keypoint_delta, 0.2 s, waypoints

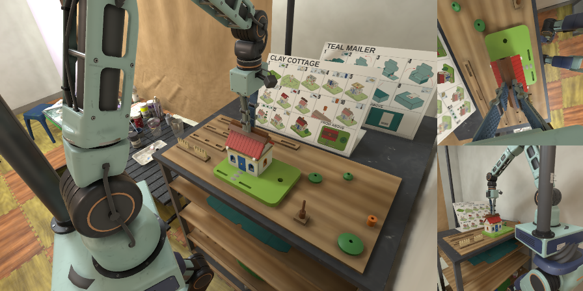R 48 411 630, -3 100 3, -65 0 -76, 13. Base. Camera 598, -7 61 79, 99 11 0

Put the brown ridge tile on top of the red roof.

R497505503496500485513500505 B500500500
